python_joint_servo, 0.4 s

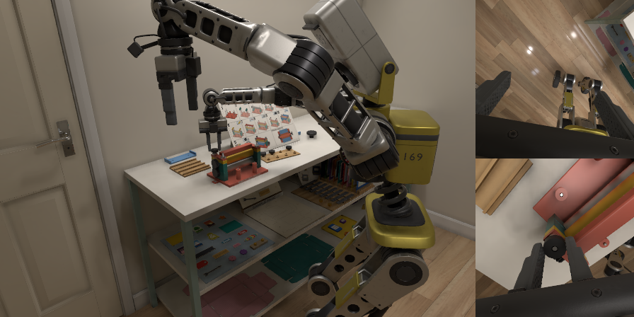R joints 93 29 -90 53 -89 92 91, 592 -250 139, 0 0 -100, -92 -39 0, 29. L joints -33 147 49 59 130 -111 16, 458 317 442, 0 0 -100, 0 -100 0, 110. Torso joints 371. Base. Camera 157 985 622, 24 -89 -38, -97 -25 -5
right.servo_j([1.615, 0.505, -1.576, 0.920, -1.549, 1.603, 1.581])
right.gripper.move(0.029)
left.servo_j([-0.570, 2.561, 0.852, 1.023, 2.276, -1.940, 0.274])
left.gripper.move(0.110)
torso.move(0.371)
base.move(0.000, 0.000, 0.000)

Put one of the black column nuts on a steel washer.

right.servo_j([1.621, 0.517, -1.589, 0.940, -1.539, 1.587, 2.480])
right.gripper.move(0.016)
left.servo_j([-0.571, 2.564, 0.853, 1.016, 2.276, -1.943, 0.271])
torso.move(0.370)
